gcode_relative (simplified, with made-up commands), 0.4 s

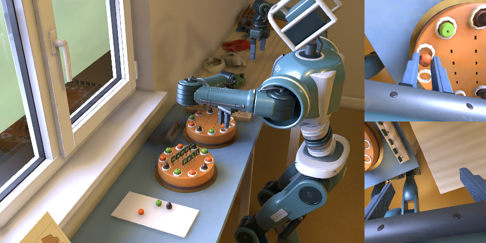R 338 -319 304, 0 0 -100, 0 -100 0, 110. L 343 13 97, 0 0 -100, 94 -34 0, 21. Base. Camera -308 1497 1070, 43 -74 -51, -87 -50 -1

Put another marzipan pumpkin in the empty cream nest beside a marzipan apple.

T2 G91 G1 X-0.1 Y-0.7 Z-5.9 A0.0 B0.0 C0.0 S17.7
